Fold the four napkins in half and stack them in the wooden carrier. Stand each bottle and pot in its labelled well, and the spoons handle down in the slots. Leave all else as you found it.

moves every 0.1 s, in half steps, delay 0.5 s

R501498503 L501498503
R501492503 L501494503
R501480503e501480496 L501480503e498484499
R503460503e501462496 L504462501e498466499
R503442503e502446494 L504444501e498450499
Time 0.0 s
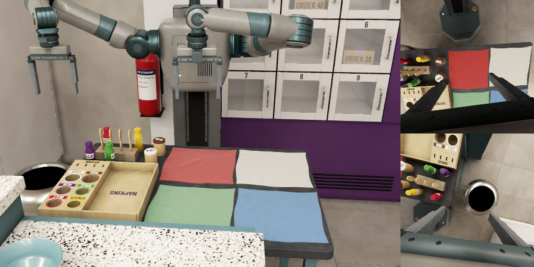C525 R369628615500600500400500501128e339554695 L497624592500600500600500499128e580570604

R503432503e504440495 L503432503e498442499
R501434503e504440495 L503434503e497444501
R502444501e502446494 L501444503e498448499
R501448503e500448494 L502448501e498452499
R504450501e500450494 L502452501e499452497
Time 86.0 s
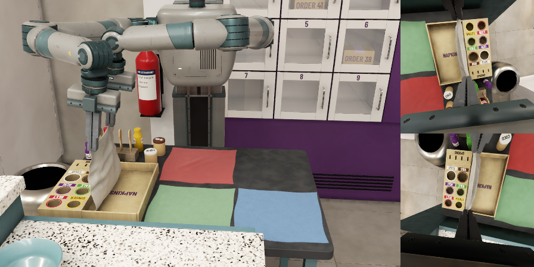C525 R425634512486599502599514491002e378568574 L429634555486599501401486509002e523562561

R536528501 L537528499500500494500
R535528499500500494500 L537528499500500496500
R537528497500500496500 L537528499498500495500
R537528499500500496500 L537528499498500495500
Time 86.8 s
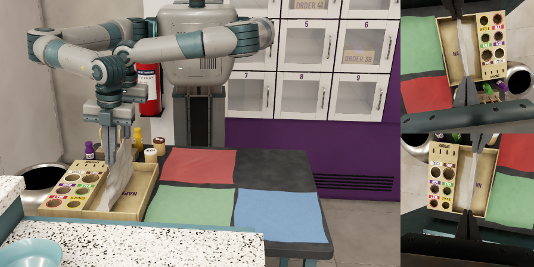C525 R436644511492600501599508490002e382573571 L440644554492600501401492509002e530566558

R535526499500500496500 L532526500500500496500
R530520499500500496500 L530522499500500496500
R525518501 L526518499500500496500
R519512501499500497500 L519512501
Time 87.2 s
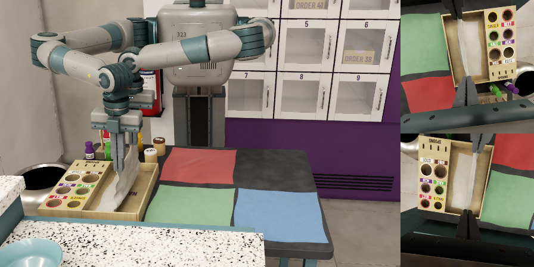C525 R442649510495600500599505490002e385577569 L446649553495600501401495509002e534568557

R514508501499500497500 L512508502
L507504503
hold
hold
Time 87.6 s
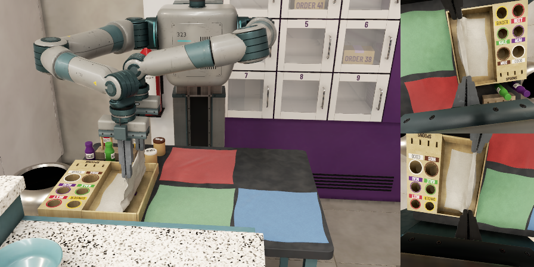C525 R448654509498600500600502490002e387580568 L452654553498600500400498509002e537570556

hold
R503502503 L504500501
R506506502499500502500 L506504500
R508512501 L510510502499502502500
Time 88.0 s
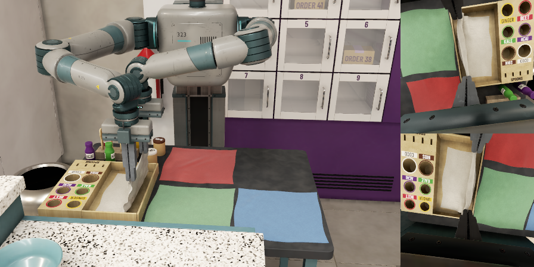C525 R450656509500600500600500490002e388582567 L454656553499600500400499509002e538571556

R513518501500498504500e521504489 L513516501
R514524501500500506500 L517524500500502504500
R514528501501500509500 L515528499502500507500
R501528503501500509500 L504528501500500511500
R488524504500500511500 L488524504500500511500
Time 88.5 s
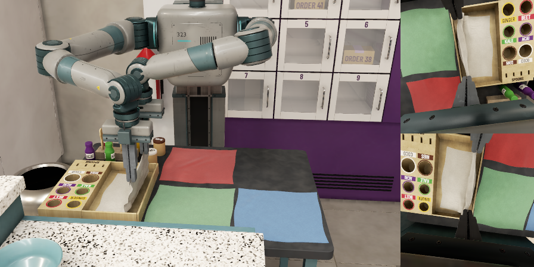C525 R450657509499600500600501490002e388582567 L454657552499600500400499509002e538571555

R473518504499500513500 L474518505499500513500
R464512505501500513500 L465512508501500513500
R461510506501500513500 L461510506501500513500
R461508506501500513500 L462510504501500513500
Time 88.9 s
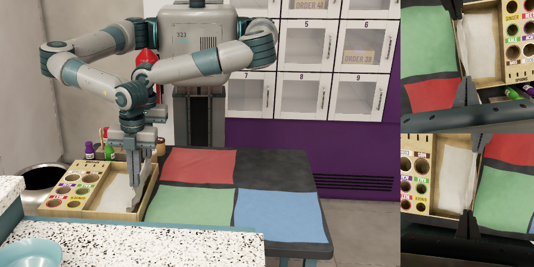C525 R452661509496600500599504491002e392583566 L456661552497600501401496510002e541573555

R464512505501500515500 L464512505501500515500
R464514505502500516500 L464514505501500515500
R466516506502500516500 L466518506502500518500
R466518504501500515500 L466518504502500518500
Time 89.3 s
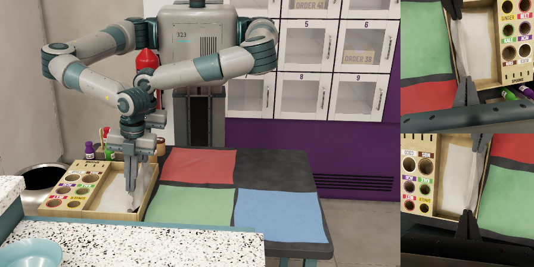C525 R448664509489599501599511491002e393584565 L452664553490599501401490510002e542577554

R467520507501500515500 L468522505501500515500
R468522505501500515500 L468522505501500513500
R470524505 L470524505500500511500
R473526504501500509500e502512501 L472526506501500509500
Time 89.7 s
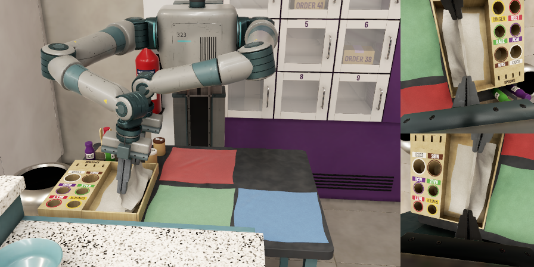C525 R441667510481598502598519491002e392584565 L446667553482598502402482510002e541581554

R474528505500500504500e497512503 L474528505
R477528504500500500500e492514505 L477530504500500500500
R484528502499500491500e481518510 L488530504497500490500
R492528503497500480500 L495528502496500481500
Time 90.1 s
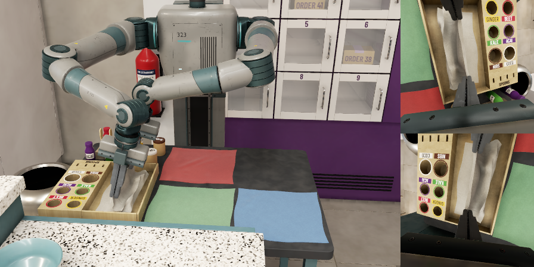C525 R435671511473596503596527491002e393585565 L440671554473596503404473510002e541587554

R504524501496500473500 L503524503496500473500
R507518503495500468500 L506518502497500469500
R510514502497500469500 L508514501495500468500
R507510503498500471500 L508510501496498471500
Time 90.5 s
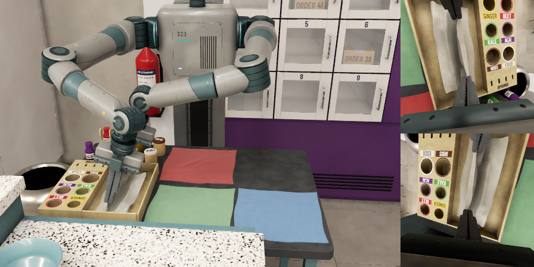C525 R431676511471596503595529491002e392587566 L435676554471596503405471510002e538591555

R506504500498500478500 L506504500498500478500
R504502501498500484500 L506502502498500484500
R504500501
R504500501500500496500
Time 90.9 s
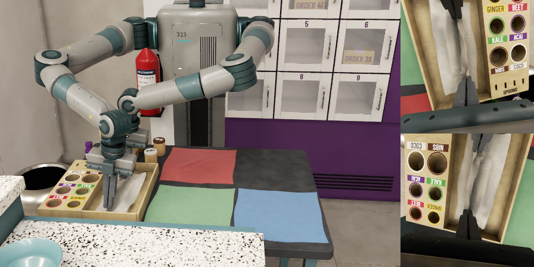C525 R431680511486599501599514491002e385590569 L435680554486599501401486510002e528591557

hold
hold
hold
R501492503 L501494503502500501500
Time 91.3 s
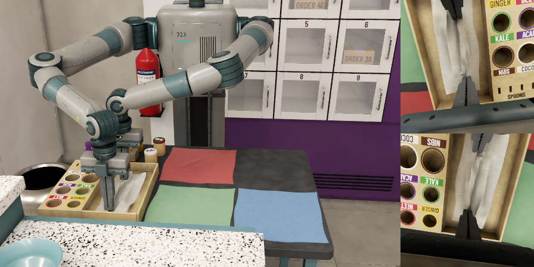C525 R431681511498600500600502491002e379593573 L436681554499600500401499510002e519590560

R504486501499502502500 L503486503
R506474502500502504500 L506476502502500505500
R508466501502500507500 L508466501502498507500
R513456501500500511500 L513458501500498511500
R516450502501500513500 L515450499502500511500
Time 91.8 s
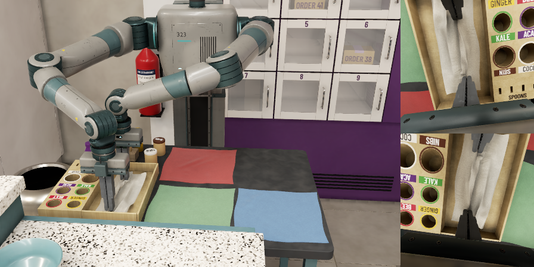C525 R432682511500600500600500491002e378594574 L436682554500600500401500510002e518590561

R522448500501500513500e535466477 L520448499501500513500
R526448499501500513500 L526450499501500513500
R532452500501498513500 L532452500501500513500
R537456499501498513500 L537456499501500513500
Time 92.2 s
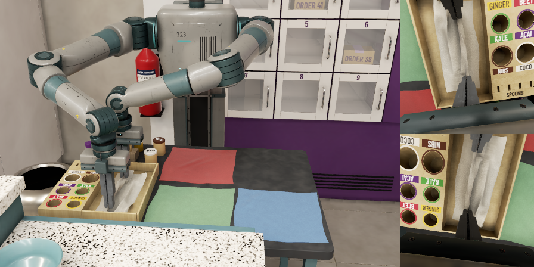C525 R432679511498600500599502490002e379592573 L436679554498600501401498510002e520588560

R540460501501500513500 L539460498501500513500
R541462499501500513500 L541462499501500513500
R546464498501500513500 L544464498503500514500
R546468498501500515500 L548468499503500514500e578492492
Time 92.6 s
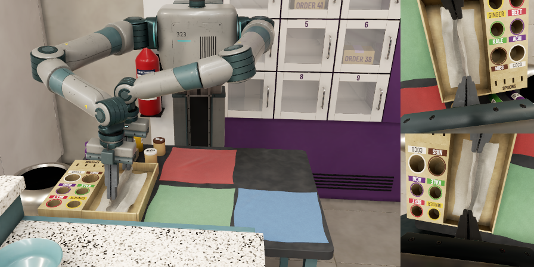C525 R435671510491600501599510490002e383586570 L439671554491600501401490509002e528584557

R548474497502500516500 L550476498503500514500e579494494
R550482498502500518500 L550482498502500516500e585504497
R550492498502500518500 L550492498502500516500
R550498498500500517500 L551498496502500518500
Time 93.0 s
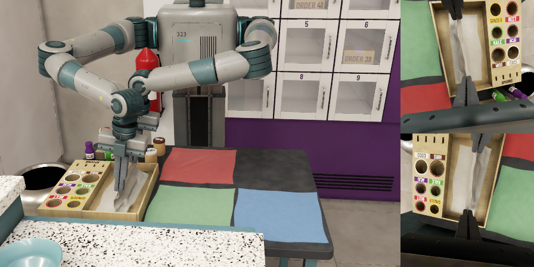C525 R441664510483599502598517491002e391582566 L445664553483598502402483509002e540581554

R550504498500500517500 L550506498502500518500
R550508498502500518500 L550510498502500518500
R550512498501500520500e592510484 L548514499502500518500
R548516499501500520500e594514485 L548518499502500518500
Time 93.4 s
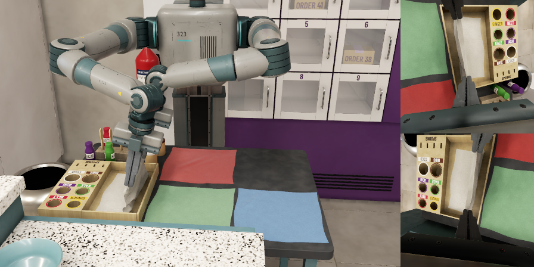C525 R449660509475597503596526491002e402580561 L453660553475597503404474509002e554579553

R546520498499500519500e594518491 L546520498502500518500
R541524499502500518500e593524493 L544524498502500518500
R539528498502500518500 L539528498502500518500
R537530499500500517500 L537532499502500518500
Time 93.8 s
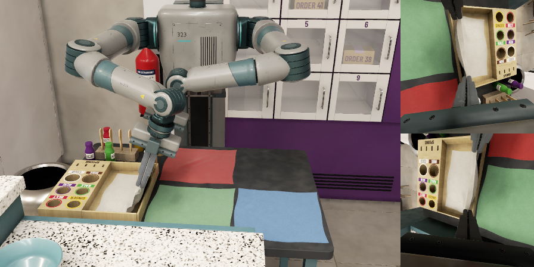C525 R457660508465594504593535491002e415580558 L461660552465594504407465509002e569583554

R532530502500498517500 L532530500501500515500
R528526500499498513500 L528526500501500515500
R519518501500498511500 L519518501
R513514501500500506500 L513514501501500509500
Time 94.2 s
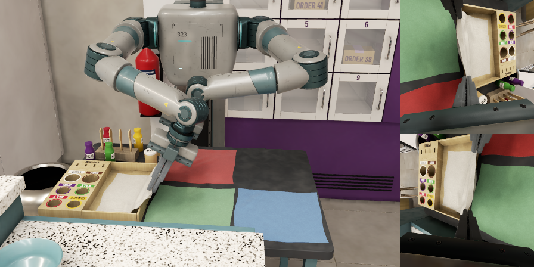C525 R465664508455589505589545491002e430582556 L469664551455589505411455508002e582590556

L506508502500500504500
hold
hold
hold
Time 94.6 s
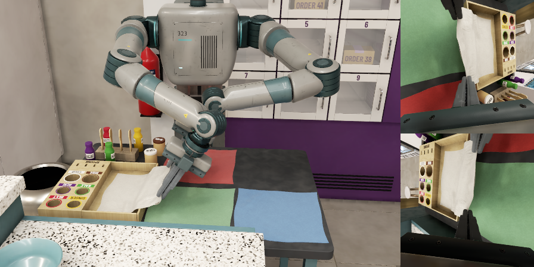C525 R471669507447584505584554492002e443587556 L475669551447585506416447508002e593597560

R494498504 L495498502499500497500
R490496505501500498500 L490496503500500496500
R481496504500500494500 L481494504498500493500
R474494505500500489500 L475494503499500491500
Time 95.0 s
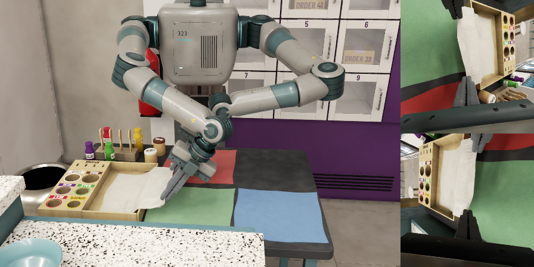C525 R472671507444583505582556492002e447589556 L477671550444582506418443507002e596600562

R470492505499500487500 L470494505498500489500
R468490505499500485500 L467492507499500487500
R466488504499502485500 L467488507498500484500
R468486505499502485500 L468486505498500482500
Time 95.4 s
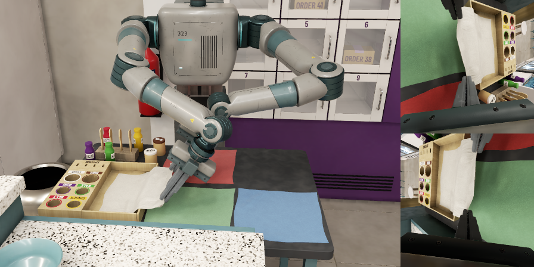C525 R472671507445583505583556492002e447589556 L476671550445583506417445508002e595599562

R470484505498500484500 L471484504498500482500
R472484506498500484500 L472484506498500482500
R472482506498500482500 L473482504498500484500
R473482504500500483500 L473482504498500484500
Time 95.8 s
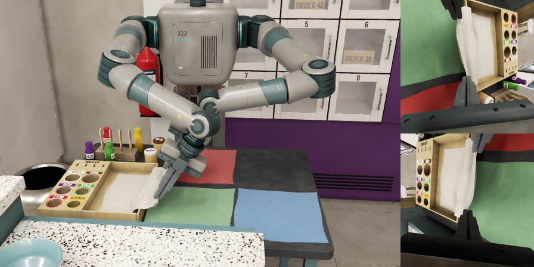C525 R467670507451587505587549492002e437587556 L471670551450587505414450508002e588597559

R473482504500500483500 L473482504498500482500
R473482504500500483500 L472484506498500482500
R474484505498500484500e446488513 L473486504498500484500e435466492
R474486505498500484500 L474486505498500484500e438474495
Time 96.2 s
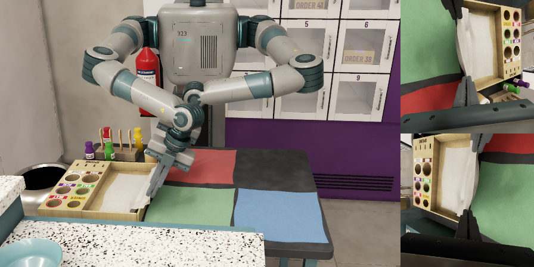C525 R462668508459591504591541491002e425585556 L466668551460591504409459508002e578592556

R481488505498500489500 L481488504498500489500e454480497
R485490505499500491500 L488490504499500491500
hold
hold
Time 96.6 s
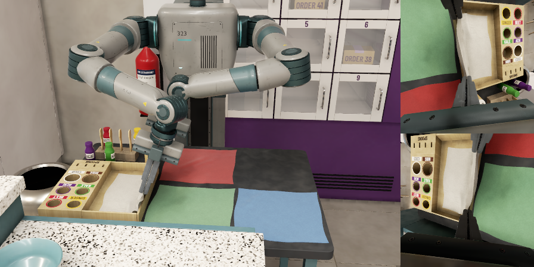C525 R457665508468595503594532491002e415583558 L461665552469595504405469509002e567586554

L501498503
hold
hold
hold
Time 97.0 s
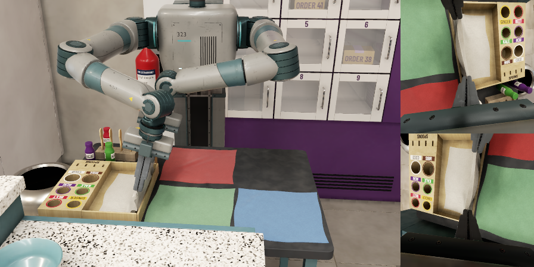C525 R454664509475597502596525491002e406581560 L458664552475597503404475509002e559582553

hold
R497502501 L497502501
R496506500 L496504500
R490510503500502500500 L490510503498500499500
R486514503 L486514503
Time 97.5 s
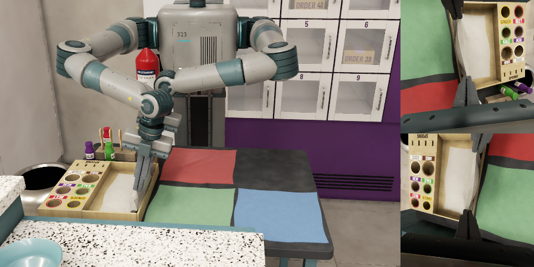C525 R454663509475597502596525491002e405581560 L458664552476597503403475509002e558582553

R479518505 L480520503
R474520505499500502500 L475520503499500502500
R470520505 L470520505500500504500
R468518505500500504500 L467518507500500506500
R466516506500500504500 L466516504500500506500
